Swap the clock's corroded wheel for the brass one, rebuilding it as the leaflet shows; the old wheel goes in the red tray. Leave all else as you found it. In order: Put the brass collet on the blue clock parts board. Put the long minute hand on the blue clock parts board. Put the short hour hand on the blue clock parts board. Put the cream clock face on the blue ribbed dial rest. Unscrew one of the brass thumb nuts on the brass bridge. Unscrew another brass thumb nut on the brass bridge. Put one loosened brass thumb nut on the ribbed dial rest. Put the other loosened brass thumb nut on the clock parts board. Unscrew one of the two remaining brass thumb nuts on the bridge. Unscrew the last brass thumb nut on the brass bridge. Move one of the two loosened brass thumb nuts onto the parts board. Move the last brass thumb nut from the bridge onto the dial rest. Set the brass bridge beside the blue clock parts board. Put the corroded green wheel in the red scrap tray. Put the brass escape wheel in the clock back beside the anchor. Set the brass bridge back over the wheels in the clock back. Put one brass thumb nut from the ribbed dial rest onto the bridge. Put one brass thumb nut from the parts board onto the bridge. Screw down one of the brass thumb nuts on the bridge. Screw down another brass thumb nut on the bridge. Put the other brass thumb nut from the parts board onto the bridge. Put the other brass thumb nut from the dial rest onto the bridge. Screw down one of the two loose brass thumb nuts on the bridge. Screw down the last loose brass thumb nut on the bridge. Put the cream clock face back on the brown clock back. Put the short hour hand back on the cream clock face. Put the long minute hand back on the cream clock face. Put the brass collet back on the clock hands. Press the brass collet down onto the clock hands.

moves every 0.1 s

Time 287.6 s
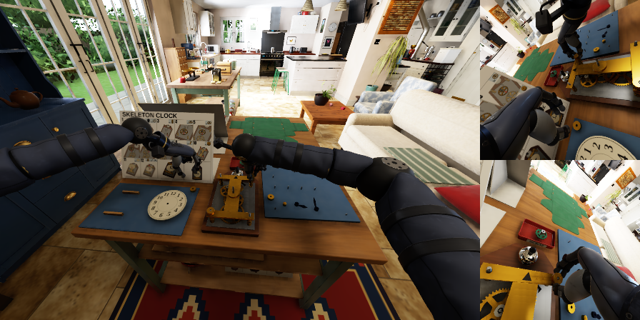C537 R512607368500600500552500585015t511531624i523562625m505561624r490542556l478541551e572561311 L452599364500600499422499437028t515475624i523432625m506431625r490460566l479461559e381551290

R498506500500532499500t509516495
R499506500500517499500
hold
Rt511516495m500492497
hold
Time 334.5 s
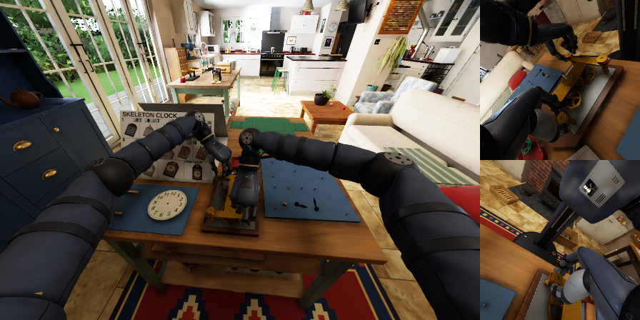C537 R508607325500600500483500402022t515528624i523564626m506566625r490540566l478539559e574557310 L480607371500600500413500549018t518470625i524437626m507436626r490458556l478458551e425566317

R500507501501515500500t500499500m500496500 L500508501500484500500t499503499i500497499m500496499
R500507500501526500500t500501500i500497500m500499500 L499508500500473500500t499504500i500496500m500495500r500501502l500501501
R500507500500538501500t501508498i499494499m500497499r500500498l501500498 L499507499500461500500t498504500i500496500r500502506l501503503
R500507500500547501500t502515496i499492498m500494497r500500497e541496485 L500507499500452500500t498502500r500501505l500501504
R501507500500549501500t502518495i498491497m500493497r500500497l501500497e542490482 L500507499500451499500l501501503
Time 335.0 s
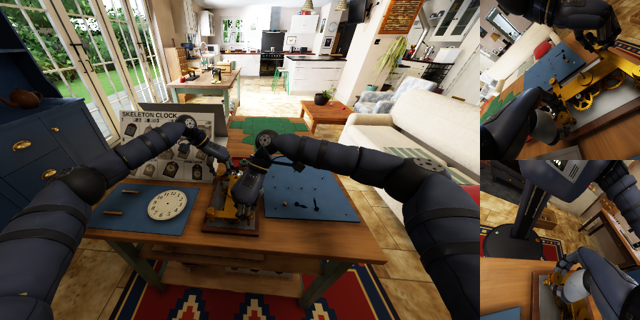C537 R508607325501600501433501426018t515530624i524563626m506563625r490540564l479539558e588557306 L480607371499600500400499494029t516475624i524431626m507431625r490460561l478461554e408568311

R501507499500546501500t502518495i498489497m500492497r500500497e536488482 L501506499500454499500i499500500r500500502l500499504
R500507499500543501500r500500497l501500497e531487482 L500506499500456499500r500500502
R500507500500541501500r500500497e524481484 L501507499500457499500r500500502l500500503e487493493
R500507500500540500500t504518494m499492497r500500497l500500498e517472485 L500507500500458499500r500500502e496498497
R500507500500540500500r500500497l500500498e510466487 L500508500500460500500r500500502
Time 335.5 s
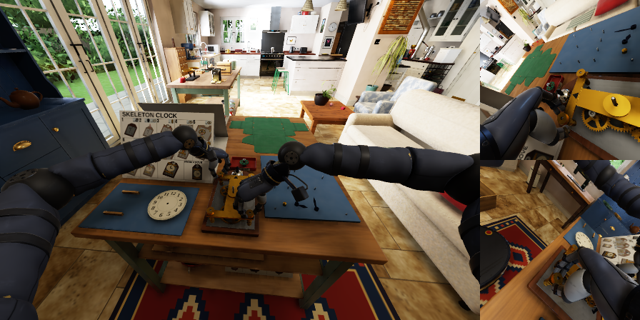C537 R508607325501600500400501496016t513531624i524561626m506563625r490540560l479539554e602547297 L480607371500600500436500423029t515475624i523431626m507431626r490459564l478460558e399564306

R499507500500537501500e502466490 L500508500500463500500r500500502l501500501
R499507500500533501500 L501507500500466500500
R499507499500531500500r499501499l500501499e495481497 L501507501500468500500l501501501
R499508499500531500500e500503501 L500507501500468500500
R499508499500535500500e501524507 L500508500500463501500
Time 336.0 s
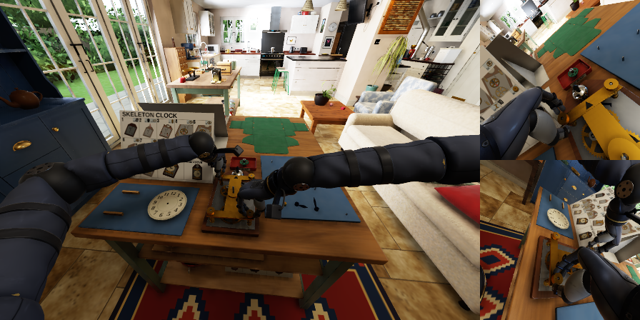C537 R508607325501600500413500549016t513531624i524561626m506562625r490540558l479540552e603536294 L481607371501600500487500401029t515475624i523431626m507431626r490459566l479461560e405563310

R500507500500541500500t506518494r500501499l500501499e493524512 L501508500499459501500
R500507500500545500500e480511516 L501507500499455500500
R499507500500551500500e465502521 L500507500499449500500
R498507500500554500500r500502499l500501500e454499524 L500508499499445501500e550492515
R499507500500552500500e451496521 L501509499499448501500e549480511
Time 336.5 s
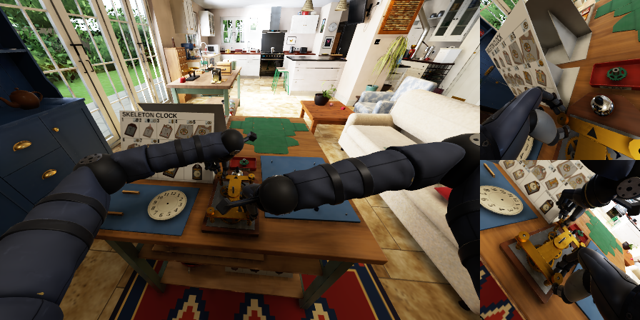C537 R508607325499600500476500597016t514531624i524561626m506562625r490541557l478541551e591542303 L481607371501600500564499424029t515475624i523431626m507431626r490460566l479461560e426561318

R499507500500544499500 L500507500500456501500e542476507
R499507500500526498500 L499506500500474501500e525486503
Le510493501
L500507499499499500500
hold
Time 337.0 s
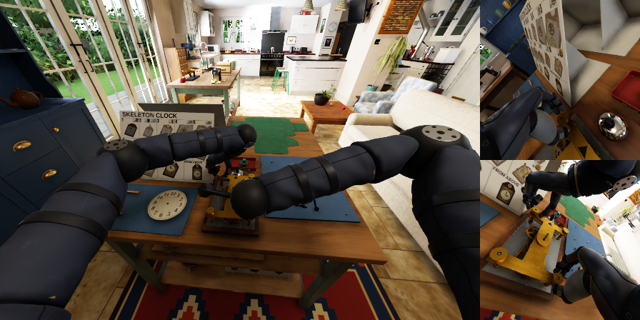C537 R508607325500600501526499597016t514531624i524561626m506562625r490543556l478542551e579541307 L481607371500600500594500466029t515475624i523431626m507431626r490460566l479461560e437555319

L500507500
Rt503512497i499493498m500495498 Lt500496500i500506500m500506500
R499507500500500500500t501504499i500498499m500498499
R499507500500499500500t500499500i500501500m500501500 L500507500500501500500t500496500i500506500m500506500e499494499
R499507500500497500500t500498500i500503500m500502500 L500507500500504500500t500496500i500504500m500504500e497493499
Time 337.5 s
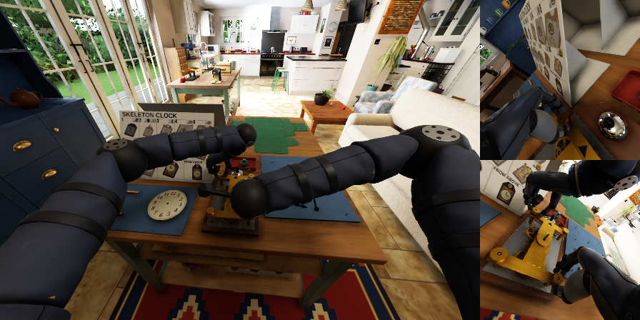C537 R507607325500600501525499597018t513529624i524562626m506563625r490543556l478542551e579541307 L481607371500600500594500465020t515472624i523437626m507436626r490460566l479461560e437554319

R500507500500493500500t501497500i500504500m500503500 L500507500500508500500t500499499i500502499m499502499e495491499
R500508500500483500500t501496500i500505500m500504500 L500507499500517500500t500492498i500504499m499504498r500500499l500499499e488483497
R501508500499472500500i500505500r500498503l500500503 L500507499500528500500t501485495i499507497m499507496r500500497l501500497e478482495
R501507499499458500500r500498506l501498505 L500507499500543499500t501482494i499509497m500508496l501500497
R501507499500448500500m501501500r500498506l500499503 L500507500500554499500t500483495m500508497r500500497l501500497
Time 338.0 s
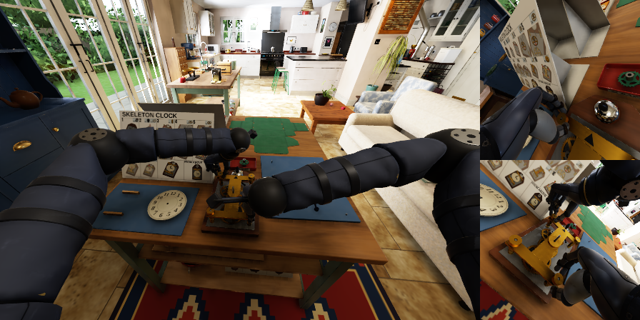C537 R507607325500600500484500599028t514525624i524568626m506568625r490541559l478541554e590542303 L481607371500600500571500429016t516470624i524439625m506438625r490460563l479461557e427547317

R501507499500449500500t501500500r500500502l501498504e541502478 L500506499500553500500r500500497l501500497
R501507500500454500500r500500502e528493481 L499507499501547500500
R500507501500458501500r500500502l501499503e518492486 L499507500501543499500m500509497r500500497l500500498
R500507500500462501500r500499503 L499507500500539499500
R500506501500465501500r500500502l500500502 L499507500500535500500i498509497r500499497l500500498
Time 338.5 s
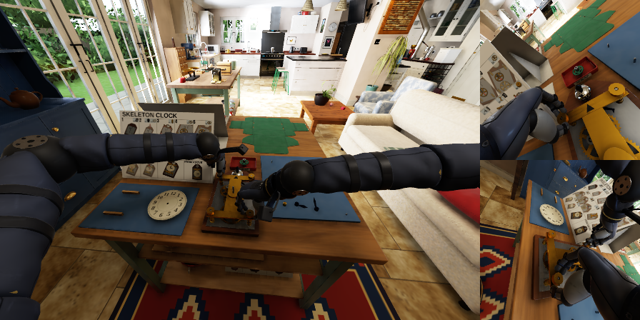C537 R508607325501600500416501554029t515525624i524569626m507569625r490540564l479539559e604540294 L481607371500600500493500400016t516469624i524439625m507438625r490460559l479461554e407548310

R500506501500467501500r500500502l500500501 L499507500500534500500
R500507501499466501500e500516504 L499507500500535499500
R500508500500464500500 L499507500500537499500m499509496r500499499l500499499
R500507500500463500500 L499507501500538499500
R500507500500462500500 L499507501500538499500
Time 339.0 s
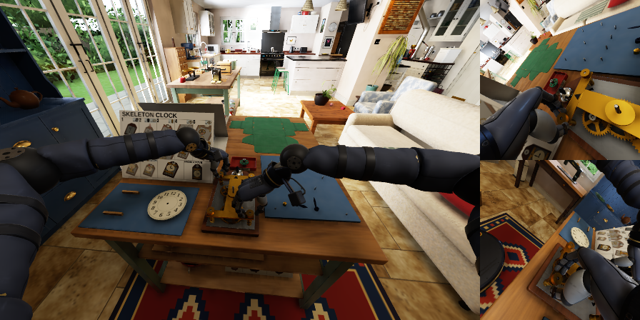C537 R508607325500600501400500500029t515525624i524569626m507569625r490540566l479539560e603549297 L481607370500600500439500421016t516469624i524439625m506438625r490459557l479460552e399552306

R500507500500462500500e479517515 L499507501500538500500t499484495r499499499l500499499
R499508500500462500500e474511516 L500507501500538500500e510528506
R499508500500460500500e470509516 L500506501500541500500e520537511
R500508500500454500500e462508518 L499507502499548499500e532533514
R500507501500449499500e456505518 L499507502499552499500e544517519
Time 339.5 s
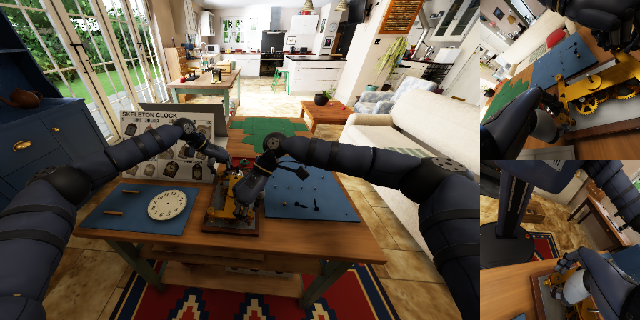C537 R508607325500600500432500427029t515525624i524569626m507569625r490540566l479539560e589557305 L481607371499600500400499492016t516470624i524439625m506438625r490458556l478459551e408566311

R500507501500450499500e455501515 L500507501500551499500e551501521
R499508501500458499500e462500511 L500507501500544500500e550492517
R500508501501475499500e478499506 L500507501500526500500e533495510
R500508500e491499501 Le514499504
R500507500 L500506501499502500500
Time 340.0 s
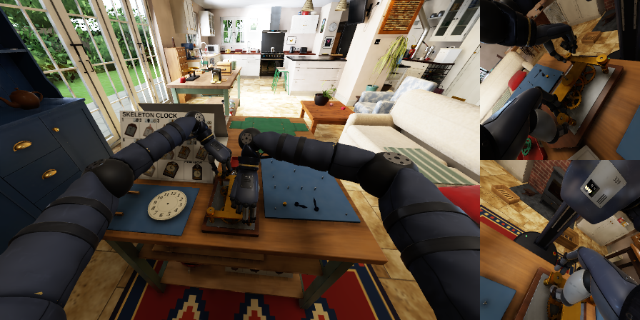C537 R508607325500600500484500401029t515525624i524569626m507569625r490540566l479539560e574557310 L481607371501600500413500550016t516469624i524439625m506438625r490458556l478459551e425566317

L501507501
hold
Rt500504500i500494500m500495500 Lt499488497i499506498m500506498r500499500l500499500
R501507500500501500500 L501507501500499500500t500497499i500502499m500502499r500499500l500499500
R501507500499502500500i499494500m500495500 L501507501500498500500t500501500i500499500m500499500r500501500l500501500
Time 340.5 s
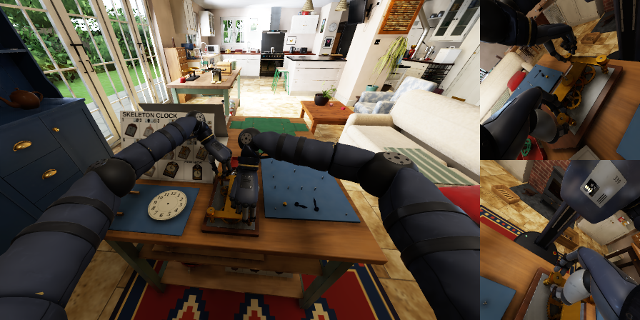C537 R508607325500600501484501401022t515528624i524565626m507565625r490540566l479539560e574557310 L481607371500600500413500550017t516470624i524438625m506438625r490457556l478458551e426566318

R501507500499503500500t500503501i499496500m500495500 L500507501500496500500t500502500i500498500m500498500r500501500l500501500
R500508500500507500500t500503501i500498500m500499500 L500507500500493500500t499503500i500497500m500497500
R500508500500517501500t500501500i500497499m500498499 L500507500500483500500t499504500i500496500m500496500
R500508500500527500500t500507498i499494498m499495498r500500499l500500499e524499493 L499508500500472500500
R500508500500539500500t501513495i498491497m499492497r500500497l501500497e534497489 L499508500500460500500t499501500i500497500m500497500r500502502l501501502e457503484
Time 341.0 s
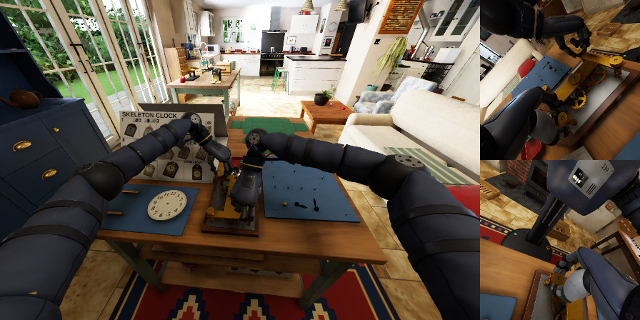C537 R508607325500600500460500408018t515529625i524562626m506563626r490540566l479539559e580557309 L481607371500600500404500527026t516475624i524434625m506433625r490458556l477459551e417568315

R500507501501547500500t502518494i498490497m499490496e541496485 L499507499500452500500r500501506l501501505e455497481
R500507500500548501500r500500497l501501497e541494482 L500506499500451499500r500501505l501501504e462492482
R500507500500544501500i498489497m500492497r500500497l501500497 L501507499500455499500i499499500e472491485
R500507500500542500500i498490497r500500497l500500498 L500507500500457499500r500500502l500500502e480487489
R500507500500541500500r500500497l500500498 L500507499500458499500r500500502e489490494
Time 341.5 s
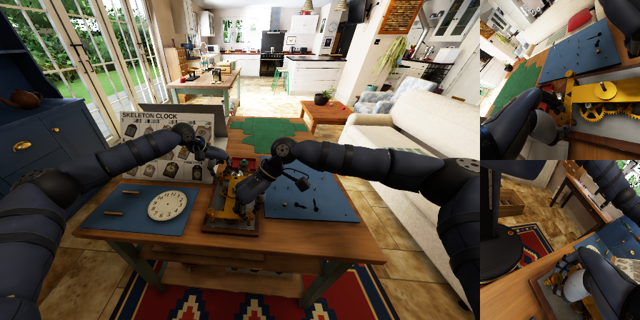C537 R508608325501600500406501467015t515530624i524561626m506561625r490540561l479539555e599553300 L481607371500600500416500446028t515475624i524431625m506431625r490460562l478461556e400564307

R500506500501540501500e518473484 L500507499500459500500r500500502e497494497
R500507500501539501500m500493497r500501497l500501498e511465486 L501507500500460500500r500500502l501500502
R500507500500536500500e502465490 L501507500500463500500r500500502
R500507500499533500500e496466493 L500507500500466500500r500500502
R500507500500531500500r499501499l500501499e495478496 L500507501500468500500l500500501
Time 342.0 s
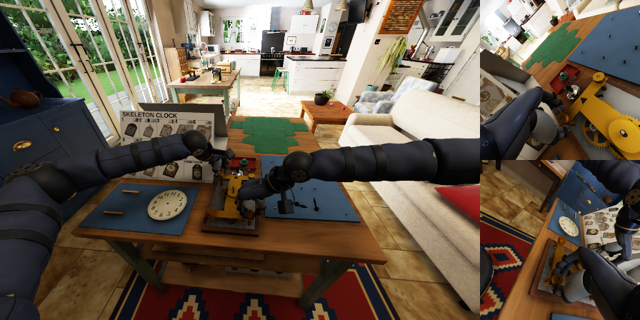C537 R508607325500600500404500528015t514530624i524561626m506561625r491541557l479540552e603536294 L481607371500600500464500407028t515475624i523431625m506431625r490460565l479461559e402561308

R500507499500532500500e501501500 L501508501500468500500
R500507499500536500500e500524507 L502508500500463500500
R500507500500541500500t504517495r500501499l500501499e494524512 L502507500500459500500
R500507500500545500500e480511516 L501507500499455500500
R500507500500550500500e465501520 L500507500499449500500
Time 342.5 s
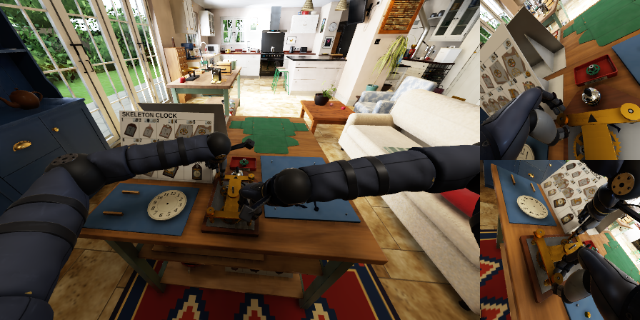C537 R508607325500600500449500586015t514531624i524561626m506562625r490542556l478542551e599542298 L481607371501600500539500408028t515475624i523431625m506431625r490460566l478461559e416560315

R499507500500554500500e454497523 L499508499499445501500e550497514
R499507500500552499500e450497522 L500508499499448501500e549486511
R499507500500544499500e456499517 L500507499499456501500e542479506
R499507499500526499500 L500506500500474501500e524486502
L500506500500491500500e510494501
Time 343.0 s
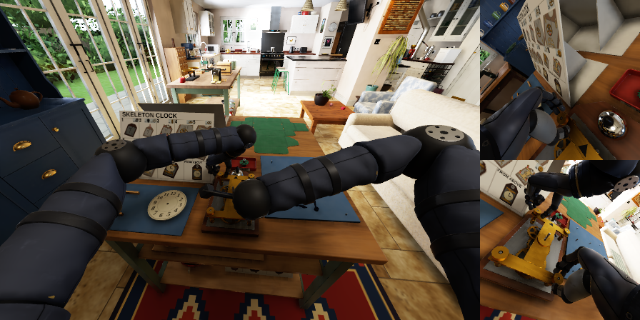C537 R508607325499600501525499597015t514531624i524561626m506561625r490542556l478542551e580541307 L481607371500600500593500464028t515475624i523431625m506431625r490460566l478461559e437555319

Le501498500
hold
hold
Rt504516495r500501500 Lm500501500
Rt502508498i499495499m500496499 L500508499t500496500i500504500m500505500
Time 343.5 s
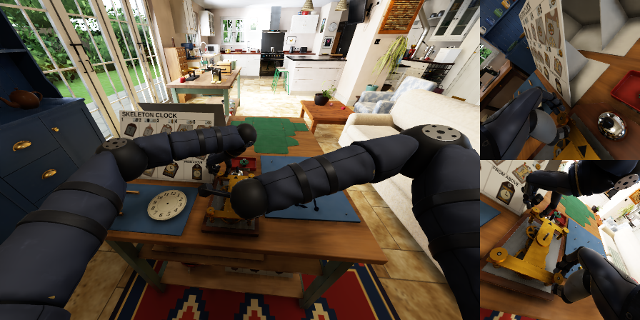C537 R508607325500600500526500597015t514531624i524561626m506562625r490542556l478542551e579541307 L481607371500600500594500465028t515475624i523431625m506431625r490460566l478461559e437554319

R499507500500499500500t500499500i500501500m500501500r500499500 L500507498500501500500e500496500
R499507500500497500500t500498500i500502500m500502500r500499500 L500507498500503500500t500496500i500504500m500505500e497494499
R500507499500493500500t500497500i500503500m500503500 L500507499500507500500t500496500i500504500m500501500
R500507500500484500500t500497500i500504500m500503500 L500507500499516500500i501500500
R500507500500474500500t501496500i500506500m500505500r500499502l500499502 L500507500499527500500t500498500i500501500m500503499
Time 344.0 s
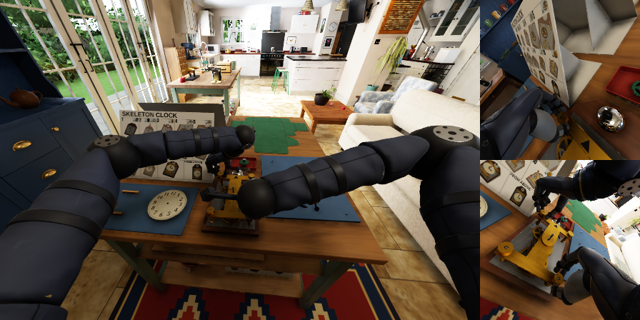C537 R507607325500600500509500600024t514527624i524565626m506566626r490542556l478542551e583541306 L481607370500600499586499449020t516470625i524435625m506435626r490460566l478461559e434552319

R501507500499459500500r500499503l500499503e538501484 L499507500500542500500t500492498i499504499m500506498r500500498l501500499
R501507499499448500500t501499500m501502500r500499507l501498506e546501478 L499507499500553500500t500487496i499507498m500508497r500500497l501500497
R501506500500449500500r500499506l500499504e542501478 L499507499500552500500t500486495r500500497
R501507500500455501500l500500503e528499482 L500507499500546499500t500485495i499508497r500500497l501500497
R501508500500459501500r500500502l500500502e519494486 L501506500500542499500t500484495i498509497m500507497r500500497
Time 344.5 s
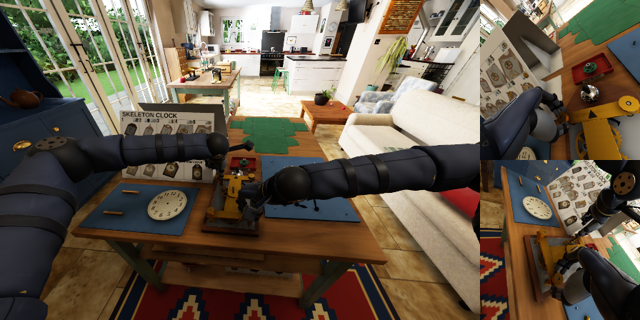C537 R508607325501600500431501572029t515525624i524569626m507569626r490540564l478540557e601541296 L481607370499600499517499401016t516468624i524436625m506438625r490460562l479461556e413550313

R501507500500463501500r500500502 L501506500500539499500r500500497l500500498
R501507501500466501500i500499499 L501506500500535499500r500500497l500500498
R501507501500467501500l501500501 L501506500500534499500t500490497i500506499m500505498l500500498e481503490
R501507501500466501500r500500501e501515503 L501506500500535499500t500489497r500499497l500499498e483502490
R501507500500464500500l500499501e497521507 L501506499500536499500t500490497l500499498e487505492
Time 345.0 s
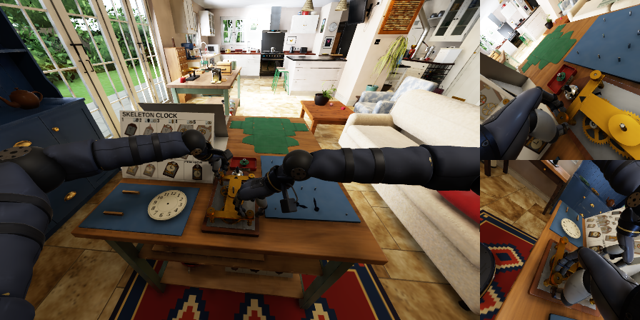C537 R508607325500600500401500517029t515525624i524568625m507569626r490540566l479540559e605543295 L481607370499600499453499412017t515469624i524437625m506438625r490460558l479460552e401552308

R500507500500462500500l500499501e492526511 L501507499500537499500t501489497e492509495
R500507500500462500500e486523513 L501507500500538499500t501488496i499506498r500499499l500499499
R500507499500462500500e480520515 L501507500500539500500t502486496m499507498r500498499
R500507500500461500500e476516515 L501506499501540500500t502484495i499507498e510527505
R500508500500459500500e470512517 L500506499501542500500t502483494m500507497e517539509
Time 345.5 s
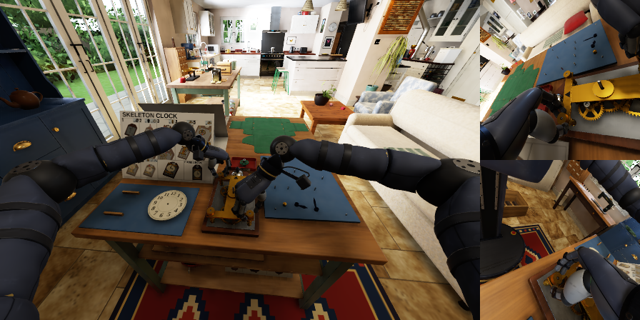C537 R508607325500600500414500449029t515525624i524568625m507569626r490540566l479539560e597555301 L481608371500600500407500464016t515469624i524437625m505439625r490458556l478459551e401560308

R499508500500454500500e463509518 L499507500500548500500e531532515
R499507500500449500500e456505518 L500507500499552500500t501481494i498509497m500508497e544514520
R500507500500450500500e455502516 L501507499499552500500
R500507500500456499500e461500511 L501507499500546500500
R500507500500473499500e475497506 L500506498500528500500
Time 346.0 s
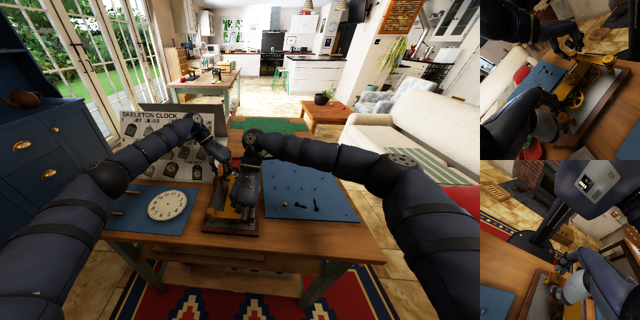C537 R507607325499600499481499402029t515525624i524568625m507569626r490540566l479539560e576557310 L481607371501600500412501547016t517469624i524437625m506440625r490458556l478459551e423567316

Re490497502 L500506498
L500506499500502502500
hold
R501507500501500500500
hold
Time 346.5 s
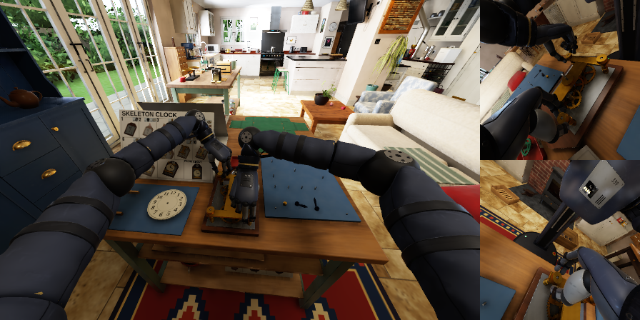C537 R507606325500600500484500401029t515525624i524568625m507569626r490540566l479539560e574556310 L481606371501600500413501550016t516469624i524437625m506440625r490458556l478459551e426566317

Rt500504500i500497500m500495499 Lt499486496i499507498m500505498
R500507499t500505500m500494499 Lt500495499i500502500m500502500
R500507499500501500500i500497501m500495500 L500507499500499500500t500501500i500499500m500499500
R501507499500503500500t500504500i500496500m500496500 L500507499500496500500t500502500i500498500m500498500
R501507499500505500500t500504500i500495500m499500500 L499507499500493500500t500503500i500497500m500497500
